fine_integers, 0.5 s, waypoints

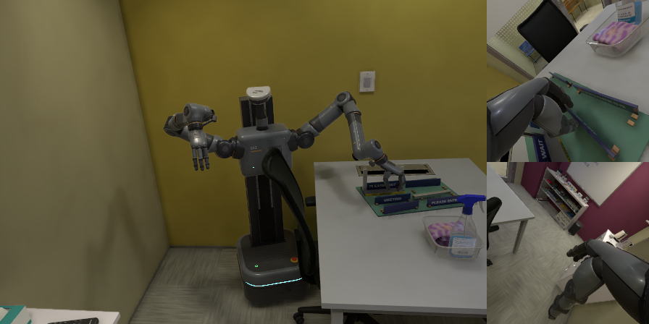R 481 -331 1111, 0 0 -100, 100 0 0, 96, tips 17 -13 122, 29 106 123, 6 107 125, -18 107 121. L 480 539 844, 0 1 -100, -44 -90 -1, 25, tips 17 -26 124, 25 -67 125, 6 -67 125, -14 -68 121. Base. Camera 1985 -307 1722, -92 9 -39, 13 99 -9
48071,-33064,111074,-22213,-22200,5,9600,1684,-1270,12194,2906,10596,12350,560,10699,12461,-1797,10679,12108,48027,53870,84356,-30488,7029,25,2510,1706,-2572,12393,2536,-6735,12502,560,-6730,12459,-1443,-6759,12094,0,0,0

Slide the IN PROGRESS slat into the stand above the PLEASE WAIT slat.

48064,-33040,111096,-22214,-22205,7,9600,1682,-1267,12195,2905,10594,12350,560,10697,12462,-1797,10676,12109,52216,53084,83841,-27269,15547,-88,2485,1716,-2615,12390,2494,-6697,12499,560,-6737,12455,-1398,-6769,12090,4,0,0
